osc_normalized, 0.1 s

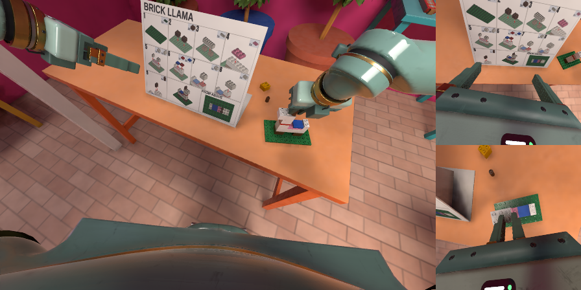R 513 -193 130, 41 0 -91, 0 -100 0, 15. L 519 273 251, 61 -35 -71, -50 -86 0, 110. Base. Camera 205 6 453, 47 4 -88, 9 -100 0

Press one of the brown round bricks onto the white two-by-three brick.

[-0.001, -0.003, -0.008, -0.005, -0.028, 0.000, 0.99, 0.000, 0.000, 0.000, 0.000, 0.000, 0.000, -1.00, 0.000, 0.000, 0.000]
